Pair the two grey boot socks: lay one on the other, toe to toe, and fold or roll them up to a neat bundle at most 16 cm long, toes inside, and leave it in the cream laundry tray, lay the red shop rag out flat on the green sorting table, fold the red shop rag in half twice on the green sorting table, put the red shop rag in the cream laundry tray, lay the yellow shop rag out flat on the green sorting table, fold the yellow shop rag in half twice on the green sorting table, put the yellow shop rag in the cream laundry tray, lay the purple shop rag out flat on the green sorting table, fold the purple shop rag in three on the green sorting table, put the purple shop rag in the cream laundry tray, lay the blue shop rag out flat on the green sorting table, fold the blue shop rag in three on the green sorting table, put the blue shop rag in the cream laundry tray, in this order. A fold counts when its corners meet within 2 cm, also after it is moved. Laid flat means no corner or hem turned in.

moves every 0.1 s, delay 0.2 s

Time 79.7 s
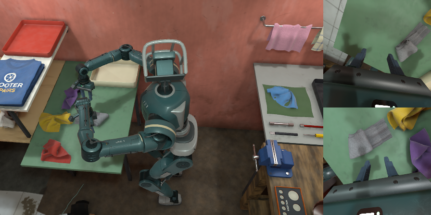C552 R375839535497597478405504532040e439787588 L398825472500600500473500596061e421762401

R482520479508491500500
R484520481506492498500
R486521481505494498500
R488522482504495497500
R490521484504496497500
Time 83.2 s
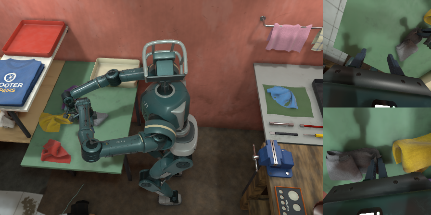C552 R363864517512599500401512507007e425796544 L398825472500600500473500596061e421763401

hold
hold
hold
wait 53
R502495500500500503500
R504487500501500507500e502490531
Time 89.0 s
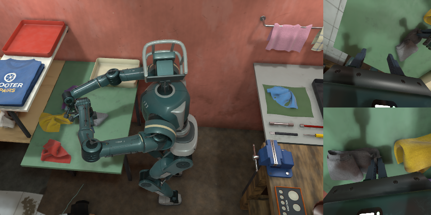C552 R364864517512599499401512507007e425796545 L398825472500600500473500596061e421763401

R506483500501501508500e503487533
R508484500501501508500
R509485500501500509500
R511487500501500511500
R514488499501500512500
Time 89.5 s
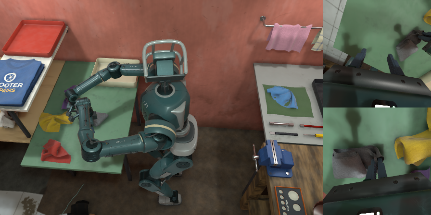C552 R366858516501600501400501508007e426792558 L398825472500600500473500596061e421763401

R516490498501500512500
R517493498501500513500
R518496499501499513500
R518500499501499513500
R518502498501500513500
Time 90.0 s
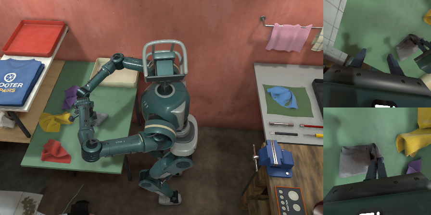C552 R373852516479598502403479508007e431789573 L398825472500600500473500596061e421763401

R518505498501500513500e508500514
R517506499501500513495
R515506499501500512500
R513507499500500510500
R511509499500500510500
